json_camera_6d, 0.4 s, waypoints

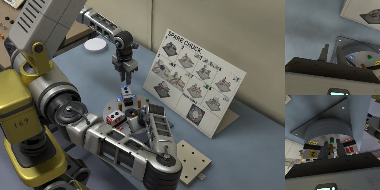R -22 117 1245, -28 26 92, -87 34 -36, 26. L -74 -65 1442, 1 74 68, 70 48 -53, 26. Base. Camera 1032, -1 -74 -68
{"right": {"position": [-0.022, 0.117, 1.245], "rotation": [0.407, 0.903, -0.134, -0.868, 0.337, -0.364], "gripper": 0.026}, "left": {"position": [-0.074, -0.065, 1.442], "rotation": [0.710, -0.481, 0.515, 0.705, 0.475, -0.527], "gripper": 0.026}, "base": [0.000, 0.000, 0.000]}

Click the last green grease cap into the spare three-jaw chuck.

{"right": {"position": [-0.022, 0.110, 1.238], "rotation": [0.407, 0.903, -0.135, -0.869, 0.337, -0.363], "gripper": 0.026}, "left": {"position": [-0.076, -0.080, 1.443], "rotation": [0.709, -0.480, 0.516, 0.705, 0.475, -0.527], "gripper": 0.026}, "base": [0.000, 0.000, 0.000]}
